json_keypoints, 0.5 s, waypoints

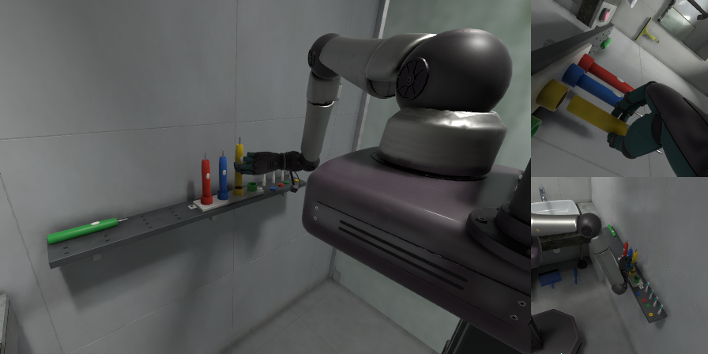R 632 -132 127, 96 26 -9, -26 97 1, 21, tips 15 30 124, 23 65 126, 6 66 125, -10 42 56, -22 42 51. Base. Camera -24 394 415, 66 -66 -37, -69 -72 6
{"arm": {"points": [517.1, -163.6, 137.8, 637.8, -152.0, 126.5, 627.1, -112.6, 127.1], "thumb": [14.7, 29.6, 124.2], "index": [23.4, 65.3, 125.6], "middle": [5.9, 65.6, 125.3], "ring": [-10.4, 42.3, 55.8], "little": [-22.1, 42.1, 50.7]}, "base": [0.0, 0.0, 0.000]}

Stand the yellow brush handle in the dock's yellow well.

{"arm": {"points": [519.2, -164.5, 136.8, 637.9, -145.5, 126.5, 631.0, -120.3, 126.6], "thumb": [17.9, 52.4, 116.2], "index": [21.7, 52.2, 121.7], "middle": [5.5, 53.7, 120.5], "ring": [-10.6, 42.5, 55.7], "little": [-21.7, 42.1, 50.5]}, "base": [0.0, 0.1, 0.000]}
